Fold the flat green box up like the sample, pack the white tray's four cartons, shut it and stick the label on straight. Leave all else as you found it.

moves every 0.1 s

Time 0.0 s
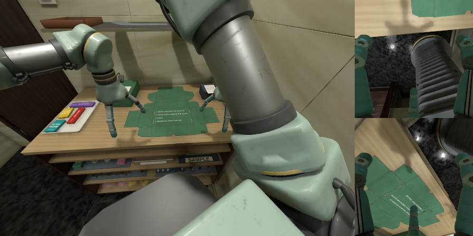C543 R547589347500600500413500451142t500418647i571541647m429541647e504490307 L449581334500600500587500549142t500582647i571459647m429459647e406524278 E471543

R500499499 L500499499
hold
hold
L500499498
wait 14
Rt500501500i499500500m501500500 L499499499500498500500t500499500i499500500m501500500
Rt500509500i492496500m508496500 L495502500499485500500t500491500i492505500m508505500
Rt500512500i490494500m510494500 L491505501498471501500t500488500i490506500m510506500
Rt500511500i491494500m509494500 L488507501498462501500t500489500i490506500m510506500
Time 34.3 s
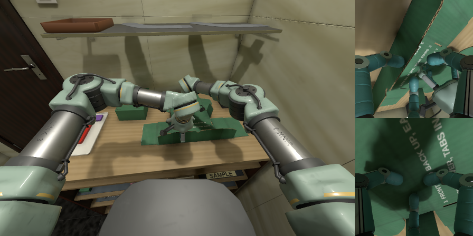C543 R514630381501600500419501441040t500471631i524514631m476514631e554556324 L505612343497593536409482537043t500532633i523487631m473484633e438547323 E500543

R513465499 L491489478i503499501
R512466498i503502501m497501501 L493491489i503499501
Rm498501501 Li503498501
Ri501501500 Li503498501
hold
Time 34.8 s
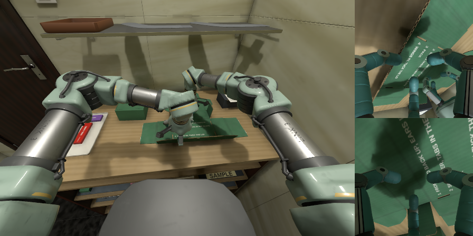C543 R518621381500600500419500441047t500468632i527516633m473515633e558550324 L503609339496594534409483537046t500532633i527485633m473484633e436545323 E500543

hold
hold
hold
R511496494t500497505i508504510m492505510 L501496498496496495500
R522494490500501500500t500487513i513508513m487508513 L501494498492491490500
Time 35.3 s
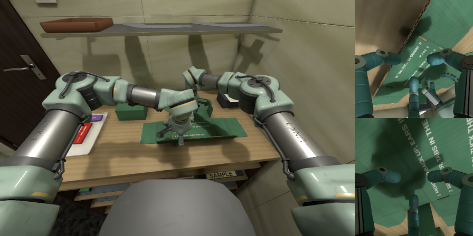C543 R518621380500600500420500441049t500468633i528517634m471516635e560549324 L503609339497594533408485536047t500532633i528485633m473484633e435546323 E500543

R530493487t500475513i520511512m480512512 L501493498490488487500
R530494486i515509506m485509506 L502494497490488487500
R528493487500501500500 L502494497490488487500
R526494488 L502494497489488487500
R524494489t500499500 L501494496489489487500
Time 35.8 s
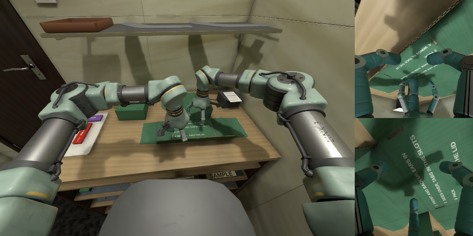C543 R533618374500600500418500442096t500443646i548528647m451528647e576545321 L505606338514598516402512516047t500532633i528485633m473484633e427554322 E500543

R522496490 L500494496490489487500
R518500492i501500500 L498494495490489486500
R514505493 L496494494491490485500
R509509495500501500500 L492495491492491484500
R504511497 L487497488493493483500
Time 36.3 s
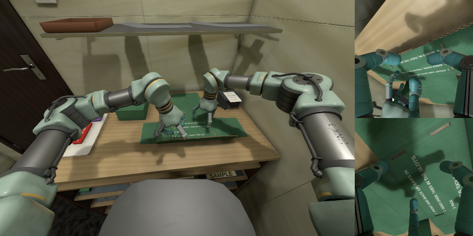C543 R540619372500600500418500442097t500443647i549528647m451528647e585545319 L504604335533594506406534498047t500532633i528485633m473484633e417565318 E500543

R501511498 L478498483496495482500
R499510499 L470500480499498480500
R499512499 L467504481501500480500
R499514499 L469510485502500480500
R500514498 L474517493502500480500
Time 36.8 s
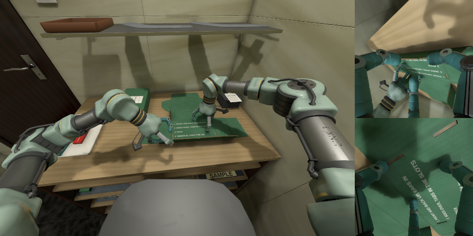C543 R540625372500600500418500443097t500443647i549528647m451528647e585549319 L492605328561579505421561493047t500532633i528485633m473484633e395582302 E500543

R501512498 L479523501501500479500
R501511498 L487522509501501479500
Ri500501501 L494517516502500481500
L497509522502500488500
L497503527500499497500
